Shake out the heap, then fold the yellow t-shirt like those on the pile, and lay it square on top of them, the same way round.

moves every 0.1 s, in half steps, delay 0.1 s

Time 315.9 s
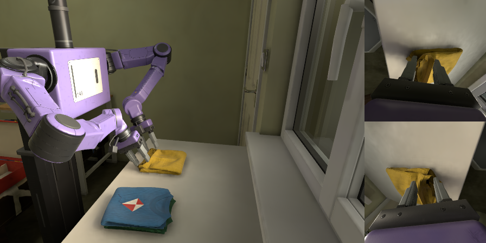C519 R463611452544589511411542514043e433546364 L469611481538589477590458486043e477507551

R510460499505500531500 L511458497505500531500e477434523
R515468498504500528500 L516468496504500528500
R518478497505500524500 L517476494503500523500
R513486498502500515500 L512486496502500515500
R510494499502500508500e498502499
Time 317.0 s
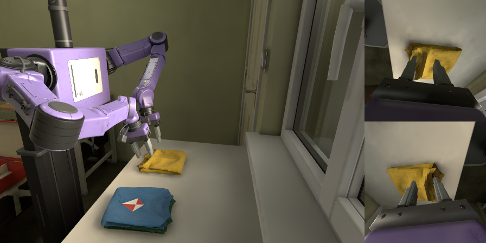C519 R466605452526596513404524515047e435539363 L472604481521596480596476485043e473497554

R508514498498500508500 L506514501503500507500
R514524497496500514500 L506524501507498511500
R515530495494502518500 L506530501511498516500
R512532496493502519500 L506534501513498517500
R508532495492502521500 L503532502515498518500
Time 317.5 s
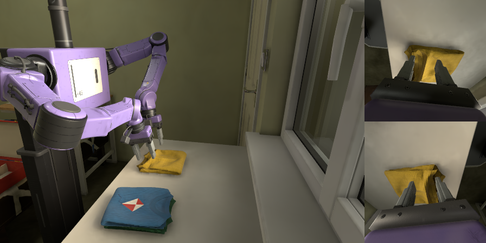C519 R468608451519598511403517515052e437540366 L473608481515598484597483485053e475498550

R502528497492502521500 L500528504513498517500
R498524499493502519500e514508520 L495522504512500514500
R490518501495500513500e508510514 L489518503510500511500
R482514503 L482514503
R470510503497500501500 L472510504504500500500
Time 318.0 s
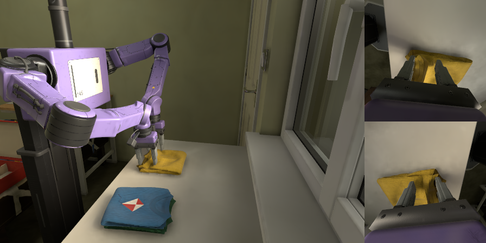C519 R468613451507600506401506515052e439541369 L472613482505600492599494484053e477499544

R464510506 L465510505
R465510505497500498500 L465510505502500497500
R471514506498500496500 L469514505500500496500
R480516502 L479516504
R487518502499500497500 L487518502499500497500
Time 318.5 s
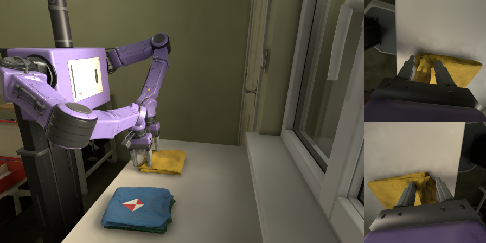C519 R462616451508600504401507515052e439542370 L466616482506600494599493484053e477500541

hold
hold
hold
hold
hold
hold
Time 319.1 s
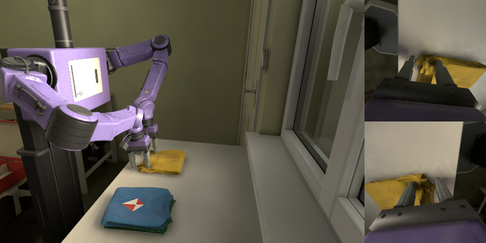C519 R461618452509600504402508515052e439543370 L465618482507600493598492484053e478501540

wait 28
R499506502 L499506502
R497510501e496512502 L499510502
R497514501 L497514501
R497514501 L497514501
hold
R497506501
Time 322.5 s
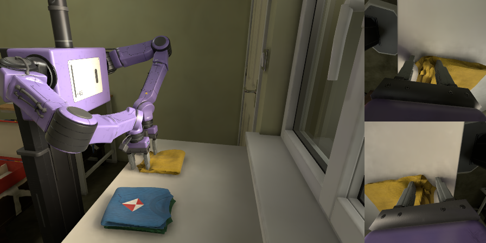C519 R461620452509599504402509515052e439544370 L465619483508599493598491485053e478502540

hold
hold
hold
R498504499500500500460 L497506501502500501460
R500504500500500500460 L497508501502500501460
R498506499499500502460 L497508501501500503460
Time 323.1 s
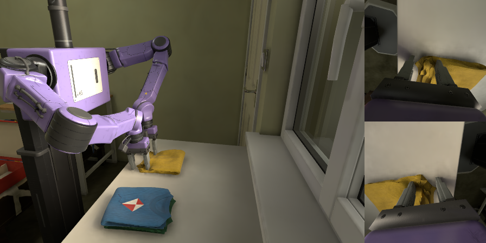C519 R461620452510599504402509515026e439544370 L465619483508599493598491485036e478502540

R498508499 L496510502501500503490
L499512502501500503493
L499512502501500503493
hold
hold
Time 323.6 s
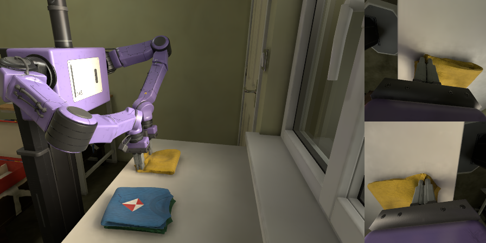C519 R461619452510599504402509515004e439544370 L465619482508599493598491485006e478502540

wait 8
R500502500 L499506502
R501496498 L501498503
R503484499 L502486501
R505472499 L504476500
R507464500e501482494 L507466500500500500490e490476513
R507460500e501482494 L507462500e490474517
